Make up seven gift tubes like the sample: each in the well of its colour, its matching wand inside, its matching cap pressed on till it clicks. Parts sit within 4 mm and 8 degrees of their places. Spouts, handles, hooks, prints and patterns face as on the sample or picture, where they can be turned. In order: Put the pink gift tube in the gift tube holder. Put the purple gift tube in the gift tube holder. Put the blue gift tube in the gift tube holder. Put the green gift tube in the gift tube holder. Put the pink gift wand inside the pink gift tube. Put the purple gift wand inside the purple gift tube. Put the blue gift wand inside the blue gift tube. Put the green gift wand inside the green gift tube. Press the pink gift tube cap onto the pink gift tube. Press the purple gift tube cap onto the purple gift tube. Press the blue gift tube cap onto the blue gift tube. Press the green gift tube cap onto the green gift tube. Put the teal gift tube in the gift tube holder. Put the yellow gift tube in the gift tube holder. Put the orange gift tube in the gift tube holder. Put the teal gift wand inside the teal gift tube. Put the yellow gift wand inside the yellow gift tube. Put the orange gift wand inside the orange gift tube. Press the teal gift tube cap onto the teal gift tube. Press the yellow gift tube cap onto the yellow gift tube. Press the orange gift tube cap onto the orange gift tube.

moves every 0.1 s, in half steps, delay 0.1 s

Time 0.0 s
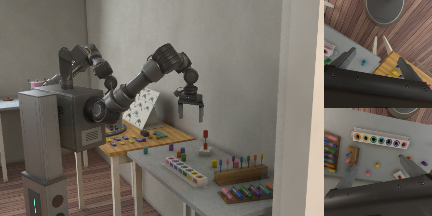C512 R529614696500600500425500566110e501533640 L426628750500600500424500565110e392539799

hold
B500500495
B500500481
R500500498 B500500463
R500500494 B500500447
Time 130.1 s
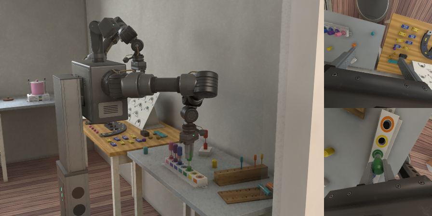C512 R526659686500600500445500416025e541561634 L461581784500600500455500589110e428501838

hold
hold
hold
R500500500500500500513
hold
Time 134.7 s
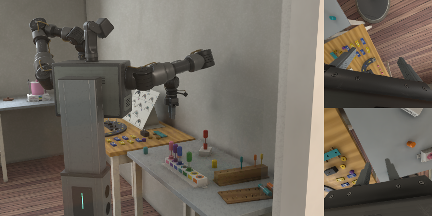C512 R505636802500600500536500407038e550546768 L378581799500600500401500515110e315501804

B500500582
B500500579
B500500574
B500500571
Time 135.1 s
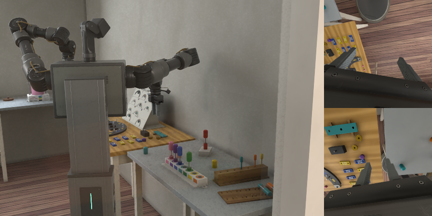C512 R480636823500600500557500418038e533546801 L358581790500600500400500491110e296501780

B500500566
B500500560
B500500556
R502500500 B500500550
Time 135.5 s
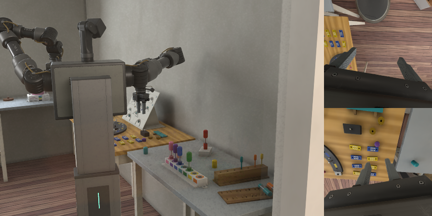C512 R454636837500600500573500432038e508546829 L342581778500600500405500470110e283501752

B500500543
B500500537
B500500531
L502500500 B500500523
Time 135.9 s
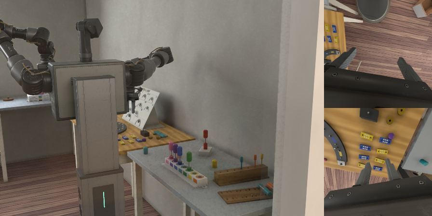C512 R439636842500600500581500442038e494546840 L334581770500600500409500458110e279501738

R502500500 B500500516
R504500500 L502500502 B500500509
B498500504
B488500500
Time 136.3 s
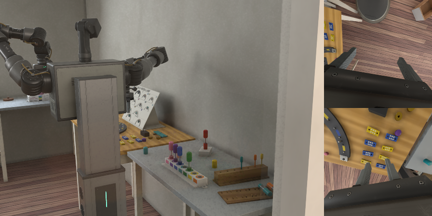C512 R433636843500600500584500445038e490546842 L332581767500600500411500455110e278501734

B473500499
R502496492502500500500 B458500500
B447500500
B442500500
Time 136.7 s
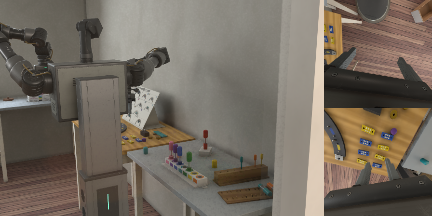C512 R437637836500600499584499445038e495546833 L335582760500600499411500455110e283501726

B442500500
L500500502 B449500500
B461500500
B475500500
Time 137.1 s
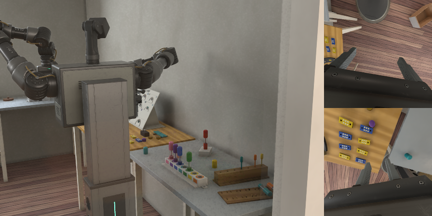C512 R449636812500600501584500445038e505546812 L348581736500600501411500455110e293501704

B490500499
B499500494
B502500486
B501500477
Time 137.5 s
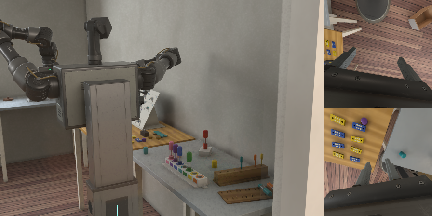C512 R452636807500600500583500445038e509546806 L350581731500600500411500455110e296501699

R506500498 B500500469
B500500460
B500500452
L502500502 B500500445
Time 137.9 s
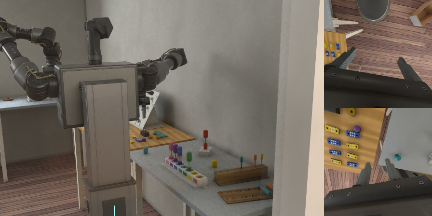C512 R463636804500600500578500438038e519546799 L355581738500600500407500463110e299501710

B500500440
B500500435
R502500498 B500500428
B500500424
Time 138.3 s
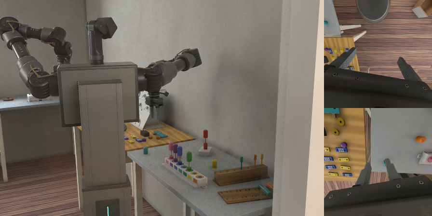C512 R485636796500600500566500425038e539546780 L367582749500600500402500480110e307501731

B500500419
B500500418
R500500500 B500500415
L500500500 B500500415
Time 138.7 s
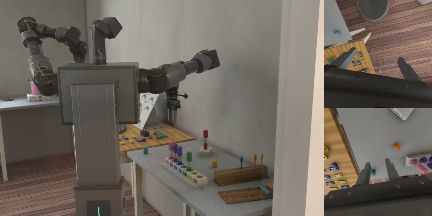C512 R511636778500600500547500412038e560546750 L386581760500600500400500503110e323501757

B500500415
B500500415
B500500417
B500500420
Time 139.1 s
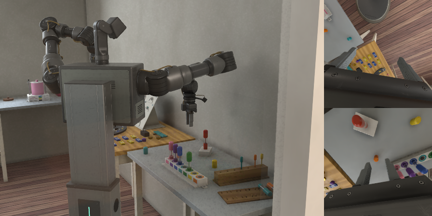C512 R536636749500600500521500402038e577546704 L411581767500600500405500530110e352501783

B500500423
B500500428
B500500433
B500500439
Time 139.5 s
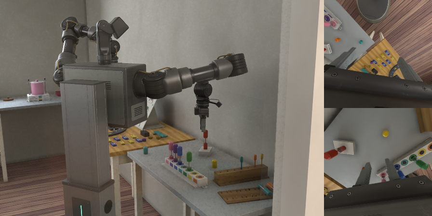C512 R548636725500600500502500400038e579546678 L428581767500600500412500548110e371501793

B500500445
R498498502 B500500452
B500500460
L496500502 B500500469
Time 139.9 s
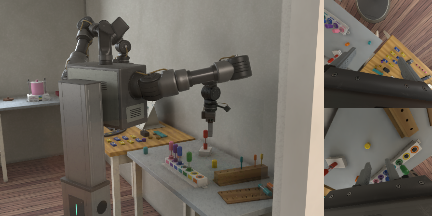C512 R555636702500600500484500401038e577546648 L445581765500600500422500563110e395501801

R498500502 L496500502 B500500477
B500500486
R498500504
L498500502
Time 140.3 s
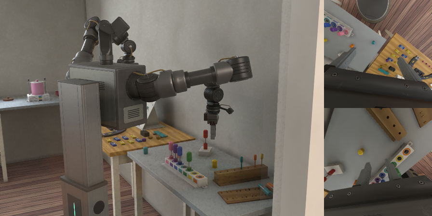C512 R557636694500600500478500403038e575546641 L450581763500600500426500568110e401501802

hold
hold
hold
hold
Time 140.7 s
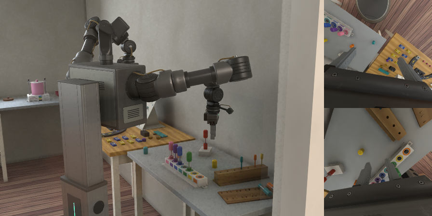C512 R556636695500600500478500403038e575546642 L450581764500600500426500568110e400501802

hold
R500490500e500490500 L500490500e500490500
R500474500e500474500 L500474500e500474500
R500456500e500458500 L500458500e500458500
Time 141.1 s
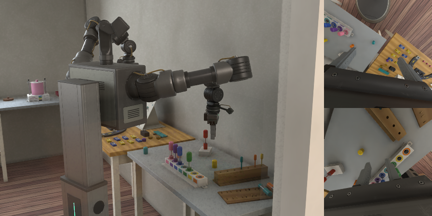C512 R557635695500600500478500402038e575544642 L450580763500600500426500568110e400499802

R498446500e500450498 L498446500e498450498
R498442500e498446498 L498440500e496448498
R498446500e500450500 L498446500e496450498
R500450500e500452500 L500452500e500452500
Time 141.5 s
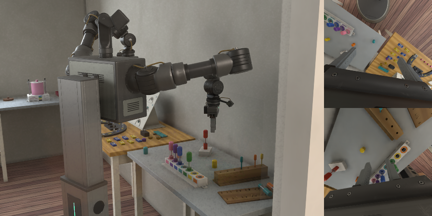C512 R556625695500600500478500402038e575533641 L449569763500600500426500568110e399489802

R500456500e500454500 L500458500e502454500
R500464500e502458502 L500464500e506458504
R500482500e502476502 Le506474504
L500494500
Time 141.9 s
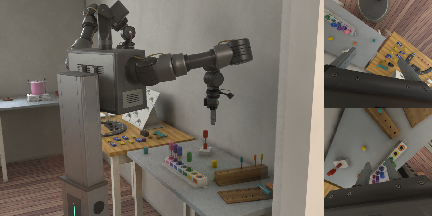C512 R556617695500600500478500402038e575527642 L450562764500600500426500568110e400482802

hold
hold
hold
hold
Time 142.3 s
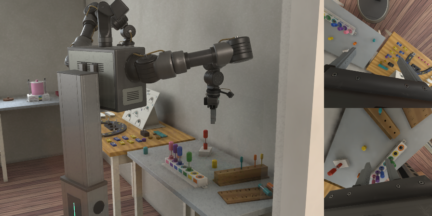C512 R557617695500600500478500402038e576526642 L450562764500600500426500568110e400481802

R508508490498506500495
R519518477494512498500
R536538457490522498500
R550552444486530495500
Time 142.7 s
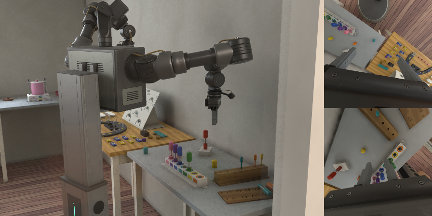C512 R560620691501600497471497404033e576528640 L449561764500600500426500568110e400481802

R559562434484536493500
R561562430484538491500 L500500498
R559562430484538491500e501530486
R559564430484538489500
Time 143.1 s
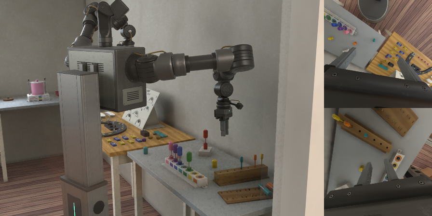C512 R572632678503599485447489416033e576535636 L450562763500600500426500568110e400481802

R561564432484538487500
R561562432484536487500
R561564430485536485500
R561564430485536485500
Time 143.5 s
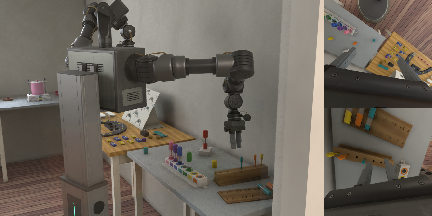C512 R583645665506596474427486433033e577542634 L449562763500600500426500568110e400481802

R559564432485536483500e501538514
R559564434485536483500e499538516
R559564434487536481500e499550516
R559566434487534479500e496560510
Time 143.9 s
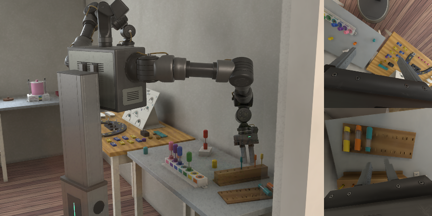C512 R595658651508592462412489454033e577551637 L449562763500600500426500568110e400481802

R556566436487534479500e493568514
R550562442487530479500e491570520
R538552457491524484500e491560520
R523538473494516488500
